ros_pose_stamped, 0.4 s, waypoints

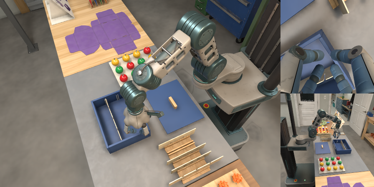R 596 134 130, 1 0 -100, 95 31 1, 25, tips 0 -22 157, 23 0 158, 0 22 158, -22 0 157. Base. Camera 662 509 931, -14 -56 -82, -94 33 -7
pose: {position: {x: 0.5957, y: 0.1335, z: 0.1302}, orientation: {x: 0.585, y: 0.811, z: 0.003, w: 0.001}}
gripper: {position: 0.0251}
thumb: {thumb_x: 0.0000, thumb_y: -0.0221, thumb_z: 0.1573}
index: {index_x: 0.0226, index_y: 0.0000, index_z: 0.1578}
middle: {middle_x: 0.0000, middle_y: 0.0220, middle_z: 0.1576}
ring: {ring_x: -0.0224, ring_y: 0.0000, ring_z: 0.1573}
base: {forward: 0.0000, left: 0.0000, turn_left: 0.000}

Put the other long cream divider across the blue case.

pose: {position: {x: 0.5278, y: 0.2198, z: 0.1305}, orientation: {x: 0.753, y: 0.658, z: 0.001, w: 0.000}}
gripper: {position: 0.0255}
thumb: {thumb_x: 0.0000, thumb_y: -0.0222, thumb_z: 0.1573}
index: {index_x: 0.0226, index_y: 0.0000, index_z: 0.1579}
middle: {middle_x: 0.0000, middle_y: 0.0226, middle_z: 0.1576}
ring: {ring_x: -0.0228, ring_y: 0.0000, ring_z: 0.1576}
base: {forward: 0.0002, left: 0.0000, turn_left: 0.000}
